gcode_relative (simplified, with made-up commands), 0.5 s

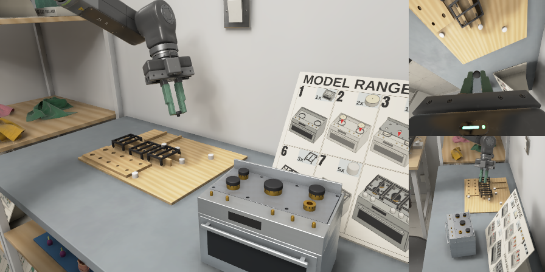R 607 -211 179, -23 -35 -91, 84 -55 0, 17. Base. Camera 5 -650 393, 80 49 -36, 51 -86 -4

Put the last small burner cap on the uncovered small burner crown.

G91 G1 X-51.7 Y-91.1 Z2.7 A6.8 B-4.5 C-17.9 S10.3
